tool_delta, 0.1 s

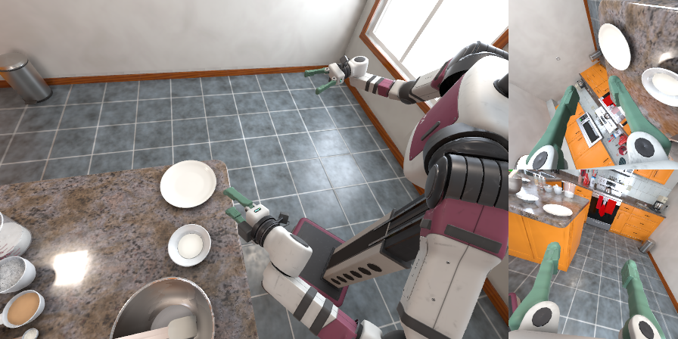R 300 578 840, -93 24 -29, -30 -2 95, 100. L -10 551 256, -61 39 69, 10 90 -43, 51. Camera 761, 7 83 55, 100 -9 0

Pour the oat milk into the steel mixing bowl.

R500500500 L493531505506485491491
